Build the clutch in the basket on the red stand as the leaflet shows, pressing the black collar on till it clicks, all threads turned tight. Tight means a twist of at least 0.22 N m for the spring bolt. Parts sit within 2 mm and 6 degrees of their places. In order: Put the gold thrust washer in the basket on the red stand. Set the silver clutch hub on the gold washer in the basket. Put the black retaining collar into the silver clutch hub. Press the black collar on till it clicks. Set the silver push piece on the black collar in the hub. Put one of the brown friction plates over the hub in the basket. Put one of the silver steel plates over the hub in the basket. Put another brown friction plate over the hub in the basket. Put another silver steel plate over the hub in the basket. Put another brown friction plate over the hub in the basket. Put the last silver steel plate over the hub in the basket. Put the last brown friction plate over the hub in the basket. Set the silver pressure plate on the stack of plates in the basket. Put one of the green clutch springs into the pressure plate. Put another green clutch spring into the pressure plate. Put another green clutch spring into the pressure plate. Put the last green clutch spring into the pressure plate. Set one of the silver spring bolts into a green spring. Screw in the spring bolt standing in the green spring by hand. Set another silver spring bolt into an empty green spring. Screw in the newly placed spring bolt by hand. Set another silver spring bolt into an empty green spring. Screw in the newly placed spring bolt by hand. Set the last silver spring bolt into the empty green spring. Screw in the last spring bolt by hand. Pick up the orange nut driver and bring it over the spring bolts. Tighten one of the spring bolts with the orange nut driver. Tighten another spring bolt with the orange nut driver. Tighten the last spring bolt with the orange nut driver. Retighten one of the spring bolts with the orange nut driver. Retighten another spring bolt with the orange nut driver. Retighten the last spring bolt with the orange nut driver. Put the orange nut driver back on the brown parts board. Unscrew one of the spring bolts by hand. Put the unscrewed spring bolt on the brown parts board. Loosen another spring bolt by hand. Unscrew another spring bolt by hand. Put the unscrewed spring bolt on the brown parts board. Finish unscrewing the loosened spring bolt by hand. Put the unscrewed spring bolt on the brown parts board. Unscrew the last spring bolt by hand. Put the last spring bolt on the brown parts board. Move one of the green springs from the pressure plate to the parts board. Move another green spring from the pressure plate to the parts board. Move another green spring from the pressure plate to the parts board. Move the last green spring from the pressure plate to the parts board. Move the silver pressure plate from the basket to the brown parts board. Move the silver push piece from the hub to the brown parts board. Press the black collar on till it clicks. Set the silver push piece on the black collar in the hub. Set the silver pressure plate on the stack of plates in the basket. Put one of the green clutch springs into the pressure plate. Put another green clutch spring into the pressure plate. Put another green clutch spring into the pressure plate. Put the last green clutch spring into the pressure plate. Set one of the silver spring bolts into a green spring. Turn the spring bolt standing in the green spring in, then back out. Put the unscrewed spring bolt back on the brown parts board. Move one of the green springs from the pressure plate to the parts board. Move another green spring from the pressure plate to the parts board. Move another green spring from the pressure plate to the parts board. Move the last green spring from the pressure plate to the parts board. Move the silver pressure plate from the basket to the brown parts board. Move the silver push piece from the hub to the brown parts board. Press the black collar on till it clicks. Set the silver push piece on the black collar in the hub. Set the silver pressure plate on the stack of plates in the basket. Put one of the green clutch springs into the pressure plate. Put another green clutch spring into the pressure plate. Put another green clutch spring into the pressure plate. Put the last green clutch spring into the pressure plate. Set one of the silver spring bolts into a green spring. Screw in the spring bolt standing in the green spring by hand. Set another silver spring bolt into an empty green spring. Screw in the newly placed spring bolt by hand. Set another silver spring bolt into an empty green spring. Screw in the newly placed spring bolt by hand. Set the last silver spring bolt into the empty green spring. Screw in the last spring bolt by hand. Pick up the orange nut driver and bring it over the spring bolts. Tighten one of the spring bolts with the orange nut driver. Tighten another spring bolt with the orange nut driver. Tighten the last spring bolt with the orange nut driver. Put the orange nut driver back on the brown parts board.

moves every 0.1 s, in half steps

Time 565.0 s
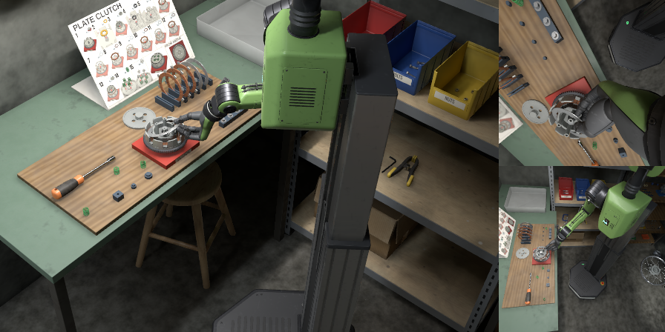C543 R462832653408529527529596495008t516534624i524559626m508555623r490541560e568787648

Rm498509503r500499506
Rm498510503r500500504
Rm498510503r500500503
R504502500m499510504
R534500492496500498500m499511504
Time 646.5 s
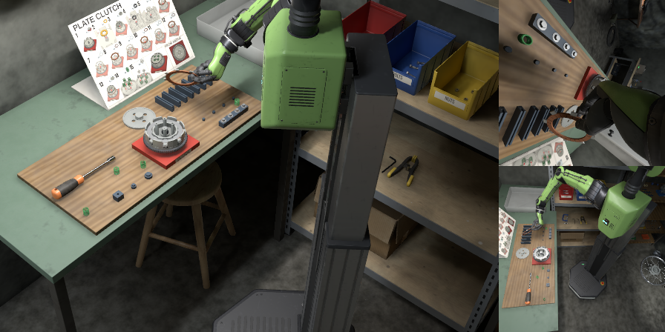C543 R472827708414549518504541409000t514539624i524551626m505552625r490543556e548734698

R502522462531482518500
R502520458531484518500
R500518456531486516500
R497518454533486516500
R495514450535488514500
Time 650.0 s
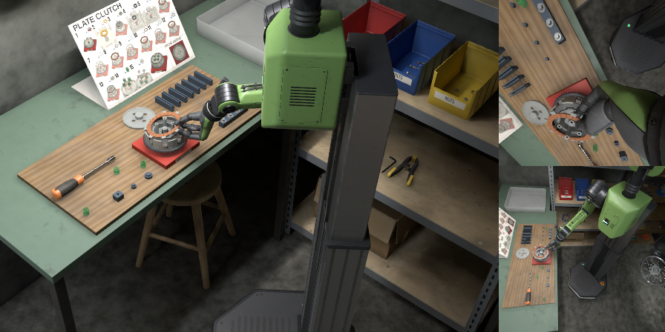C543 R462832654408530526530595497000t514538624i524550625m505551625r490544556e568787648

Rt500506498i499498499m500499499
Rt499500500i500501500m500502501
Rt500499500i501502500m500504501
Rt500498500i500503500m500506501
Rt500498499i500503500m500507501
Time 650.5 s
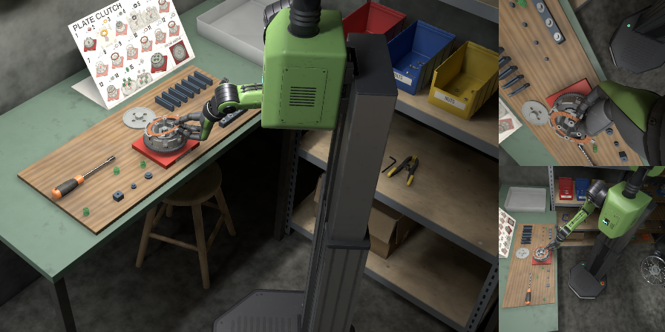C543 R462833654408530526530595497002t514534625i525553625m505549624r490544556e568787648

Rm499508502
Rm499510503
R500502502m499511503
Rm500512504
R506502500t500502500m500513504
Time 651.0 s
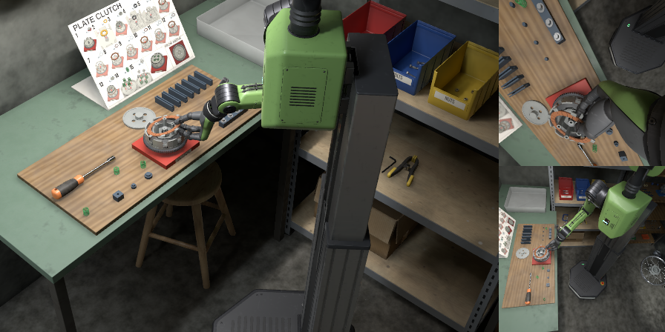C543 R462832654408530526530595497005t514533624i524555625m505551622r490544556e568787648

R536500492498498498500m500514505
R563498486496498496500m500514505
R555484487496498498500m500504502
R532476492i500504500m501496499r500498504
R510482497m501494498r500499505
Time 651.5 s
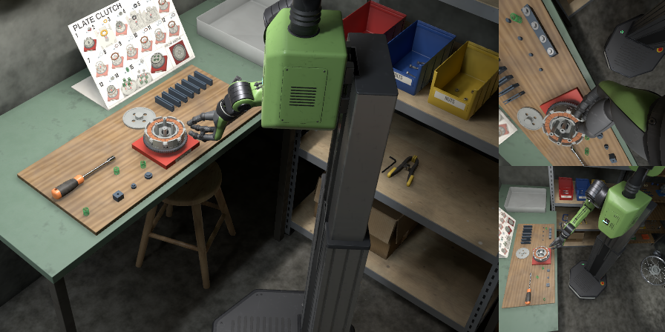C543 R473830651409532524532595495009t514535624i524556625m505563627r490543557e577780650

Rr500499505
Rt501500501i499501500r500499505
Rr500499504
Rr500499504
Rr500499502
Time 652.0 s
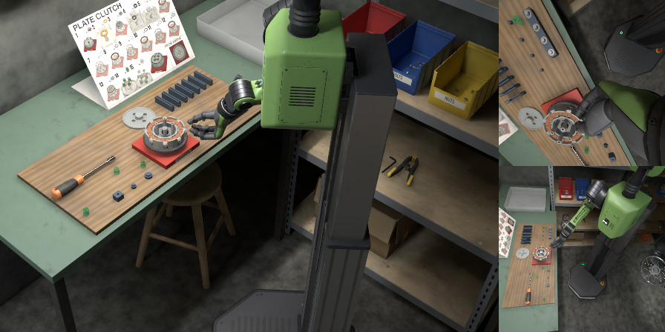C543 R473829651409532524532595495009t515535625i523559625m506559626r490541565e577780651

hold
hold
Rt500498500i500502501
Rt500489502i500514503m500494494
Rt499472502i497530502m499483475
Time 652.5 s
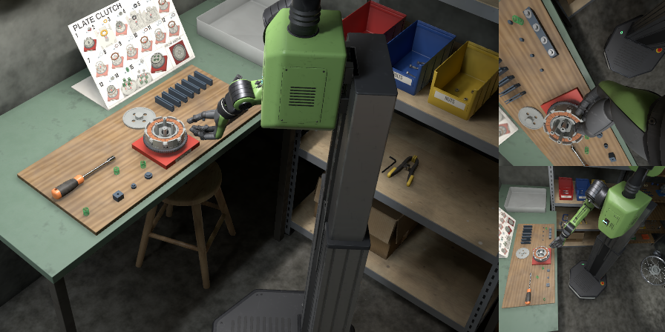C543 R473829651409532524532595495017t515529626i524568628m506554621r490540566e577780651

Rt500461499i494539498m500484459
Rt500464496i494532495m500494460
Ri495518496m501500477
Ri497507498
Rm501501496
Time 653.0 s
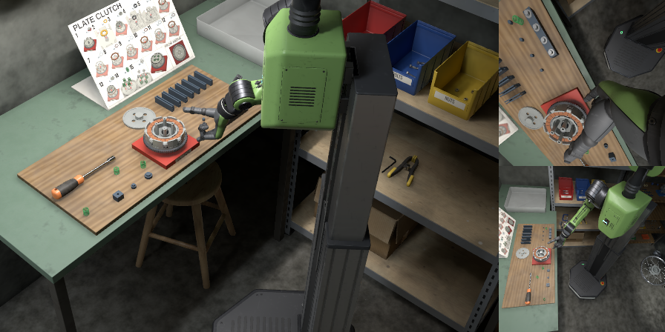C543 R473829651409532524532595495071t515488623i516606624m506543576r490540566e577780651

hold
Rm500501498 B500500505
B500500518
R500500498 B500500534
B500500541
B500500533
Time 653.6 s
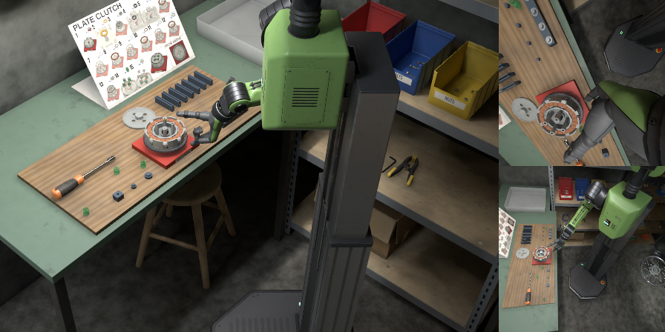C543 R467829645407532517532595497072t515488623i516606624m506544574r490540566e571780653

hold
hold
hold
hold
hold
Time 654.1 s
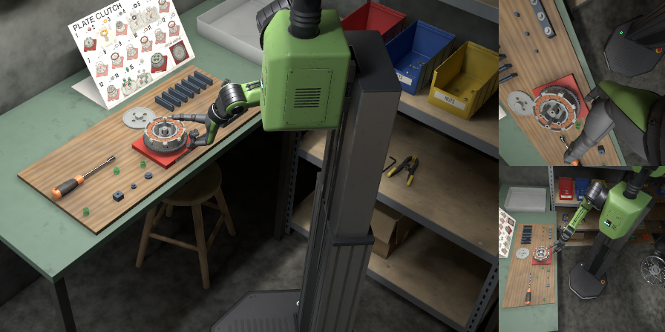C543 R466829642407532515532595498072t515488623i516606624m506544574r490540566e569780653

hold
R498498502498504500500t500511502i499494502
R496496504494510502500t500517502i499488502
R490494509488518505500t500516501i499488501
R485492513486526507500t500511500i500489500
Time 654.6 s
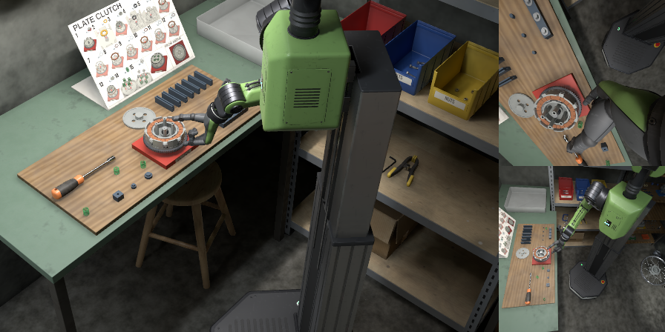C543 R465829643407531520531595492051t515503625i515594626m506544574r490540566e568780654

R481490515482532507500t500511500i500490500
R481488515482534507500t500514500i500489500
R481488517480534509500t500513500i500489500
R481486517480534509500i500489500
R481488517480534509500t500502500i500495500
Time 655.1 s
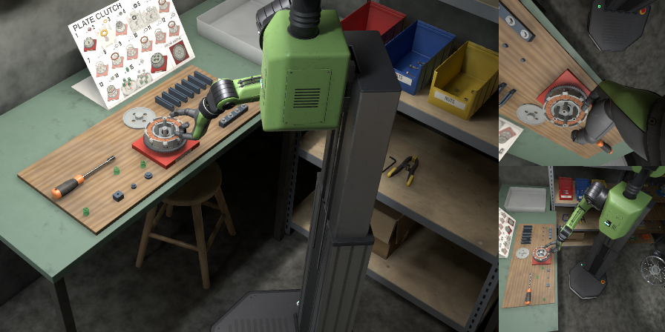C543 R460826649414530541518593469026t515520625i515578626m506544574r490540566e563782656

R481488517482534509500t500501500i500494500
R481488517482534509500t501504499i501494499
R483488517482534509500t500501500i500497500
R481488517483534511500
R483488519483534511500
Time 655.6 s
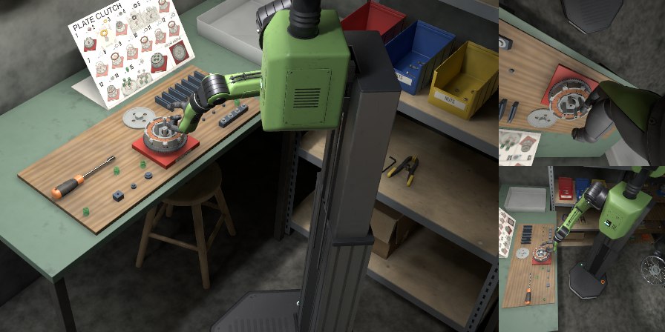C543 R456823654427532560498587451021t515522624i515573626m506544574r490540566e556783659

R481488519483534511500
R483488517483534511500
R483488517483534511500
R483490517483534511500
R483490519483534511500
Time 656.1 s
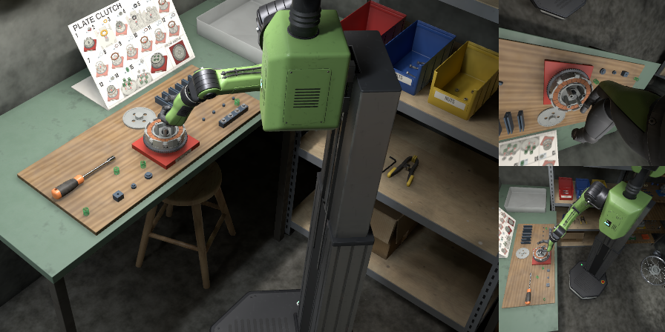C543 R452820659444537574474577442022t515521625i515573626m506544574r490540566e549783661

R483490519483534511500
R483488519483534511500
R483488519485534511500
R485490517485534511500
R485490517483534511500
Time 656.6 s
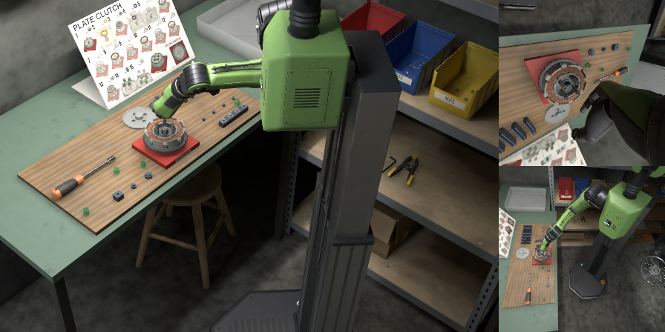C543 R448818664465545582449565443022t515521625i515573626m506544574r490540566e542783663

R485490519485534513500
R485488519485534513500
R485490519485534513500
R487490519485534513500
R487492519485534513500
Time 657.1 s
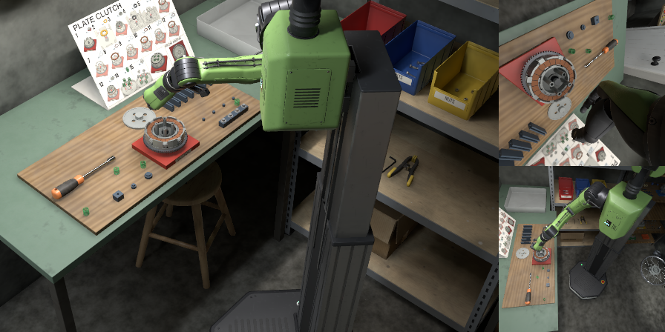C543 R446816669485554583427550454022t515521625i515573626m506544574r490540566e536783666

R487490519485534513500
R487492519485534513500
R487492519487534515500
R487492519487534515500
R489492519487534515500
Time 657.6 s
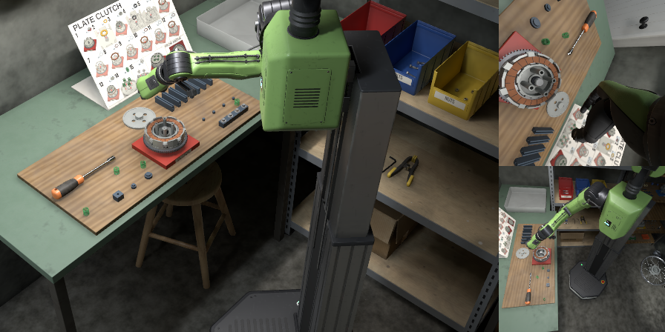C543 R443814674502564577410535474022t515521625i515573626m506544574r490540566e530782667

R489492517487536513500
R489492517487536513500
R489492517487534515500
R489494519489534515500
R491494519489534515500
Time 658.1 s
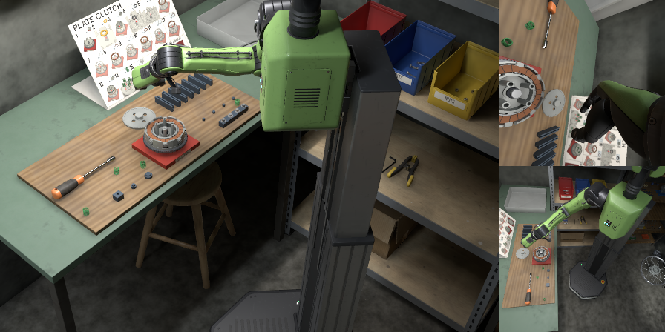C543 R441813678517574566402522500022t515521625i515573626m506544574r490540566e525781668

R491494517489534515500
R491494517489534515500
R491494517489536515500
R491496517489536517500
R491496515489534517500
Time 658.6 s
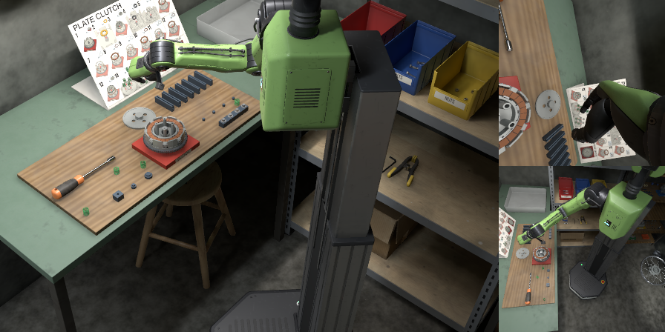C543 R438812681524583551405510529022t515521625i515573626m506544574r490540566e520780669

R491496515489534515500
R491496515491536515500
R491496515491536515500
R493496514491534515500
R493498514491534517500
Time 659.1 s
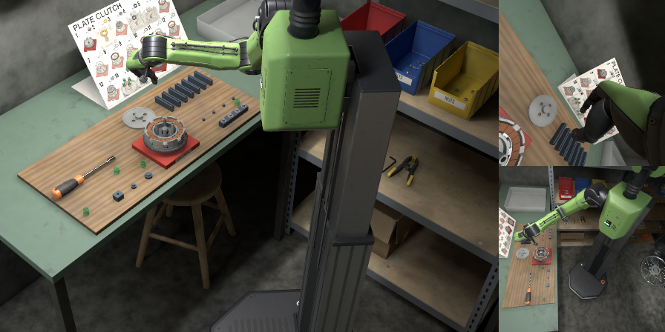C543 R436812684526590534418502557022t515521625i515573626m506544574r490540566e515779669

R493498514491536517500
R493498514491536515500
R491498513491536515500
R491498511493534516500
R493498510493534516500
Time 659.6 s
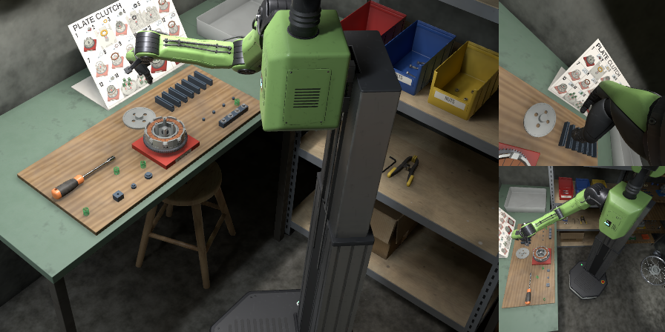C543 R434812687521596519440497580022t515521625i515573626m506544574r490540566e511778668

R495498510493536514500
R493500510493536514500
R491500511493536514500
R490502509493536516500
R490500507493536516500
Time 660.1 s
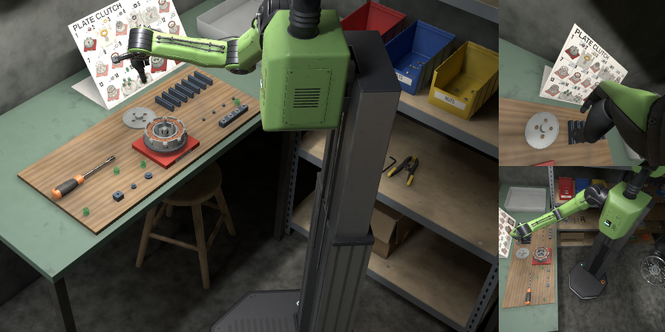C543 R431812689512599507469497595022t515521625i515573626m506544574r490540566e506778667

R492500506495536514500
R492500506495534514500
R492502506495532512500
R494502504497524510500
R496500502498514506500
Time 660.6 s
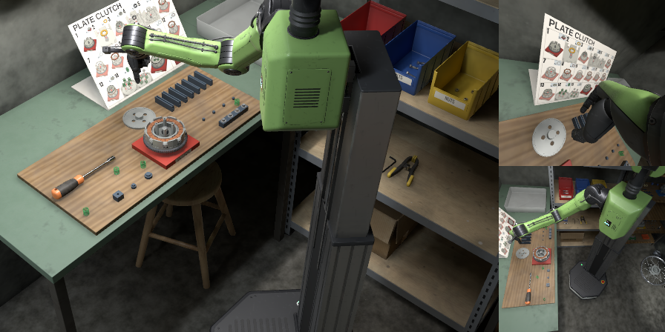C543 R428812690501600500497500600022t515521625i515573626m506544574r490540566e502777665

R500500502500508502500
hold
R500498500500500500500
hold
hold
R500508500e502508500
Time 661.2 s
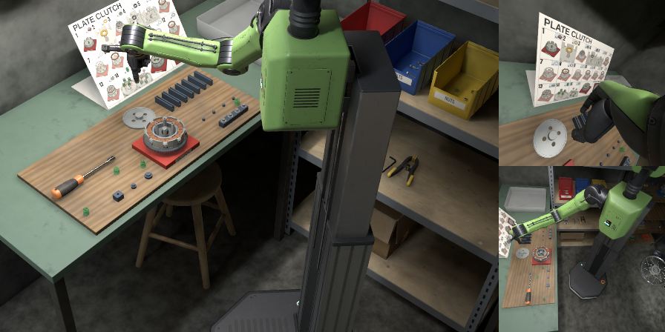C543 R428812691500600500500500600022t515521625i515573626m506544574r490540566e502777665

R500522500e502524500
R500540498e502538500
R500552498e502546498
R500554500e502548498
R500554500e502548500
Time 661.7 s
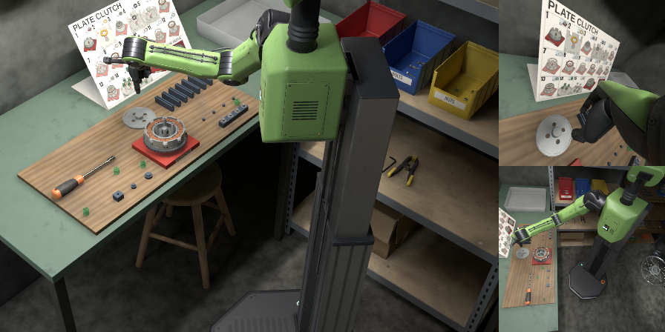C543 R428824691500600500500500600022t515521625i515573626m506544574r490540566e502786665

R500550498e502548500
R500546498e500546500
R500544500e500546500
R498544500e500546500
R500540500e500544502
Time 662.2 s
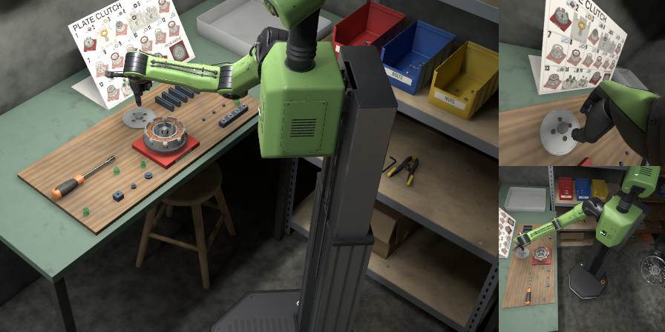C543 R428836691500600500500500600022t515521625i515573626m506544574r490540566e502799665

R500528498e498538502
hold
hold
hold
hold
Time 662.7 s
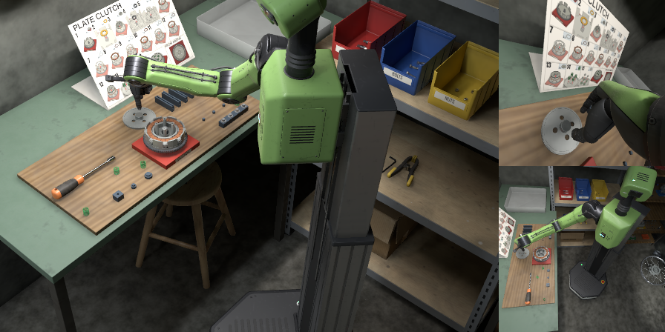C543 R428838690500600500500500600022t515521625i515573626m506544574r490540566e502803665

hold
R500502500
hold
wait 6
R498510498500496500500
R496522500500490500500
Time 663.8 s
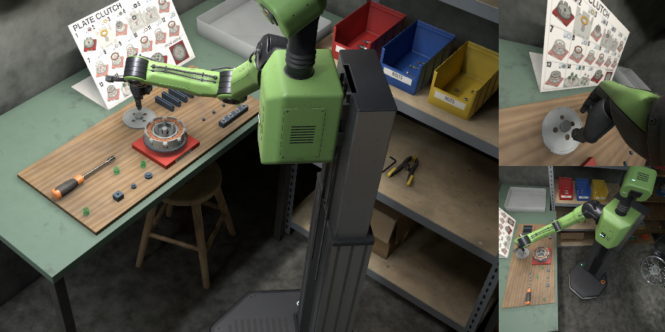C543 R428839690500600500500500600022t515521625i515573626m506544574r490540566e502804665

R494536500500486502500
R494542502500482502500
R494544502500480500500
R496542502500482500500
R498534500500486500500
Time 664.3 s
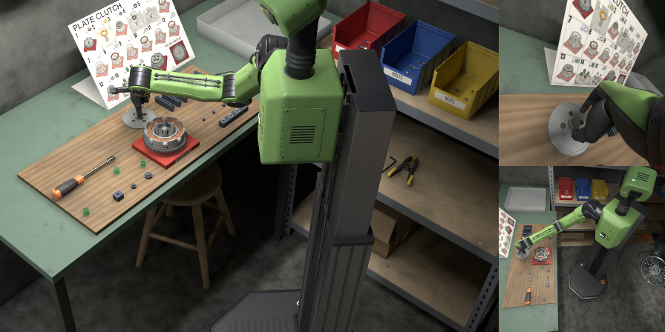C543 R427849691500600500485500599022t515521625i515573626m506544574r490540566e505806664

R498524498500490502500
R500512500
hold
hold
hold
Rt500505500i500494500
